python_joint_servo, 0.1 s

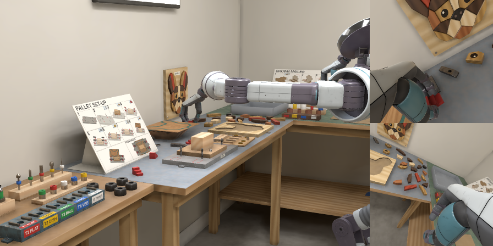R joints -28 97 88 135 81 -83 53, 570 -333 223, -1 0 -100, 100 -1 -1, 14, tips 22 34 153, 23 82 155, 8 55 93. L joints 127 41 -93 73 58 -73 68, 987 341 58, 0 0 -100, -86 -51 -1, 21, tips 22 -38 153, 34 -80 154, 9 -79 155. Torso joints 292. Base. Camera -1092 2110 555, 76 -63 -18, -64 -77 -1
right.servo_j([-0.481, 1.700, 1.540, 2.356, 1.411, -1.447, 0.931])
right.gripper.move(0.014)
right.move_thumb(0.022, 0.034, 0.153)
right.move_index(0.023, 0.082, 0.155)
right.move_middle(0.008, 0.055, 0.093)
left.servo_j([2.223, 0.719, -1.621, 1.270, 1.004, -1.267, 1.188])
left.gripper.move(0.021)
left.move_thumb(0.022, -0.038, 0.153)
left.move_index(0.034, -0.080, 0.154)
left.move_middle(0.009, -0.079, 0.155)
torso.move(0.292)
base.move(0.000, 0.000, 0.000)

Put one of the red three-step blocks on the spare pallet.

right.servo_j([-0.482, 1.700, 1.539, 2.358, 1.409, -1.447, 0.932])
right.move_index(0.023, 0.082, 0.154)
right.move_middle(0.008, 0.055, 0.092)
left.servo_j([2.278, 0.796, -1.618, 1.362, 1.035, -1.316, 1.174])
left.gripper.move(0.007)
left.move_thumb(0.023, -0.049, 0.150)
left.move_index(0.033, -0.075, 0.153)
left.move_middle(0.009, -0.072, 0.152)
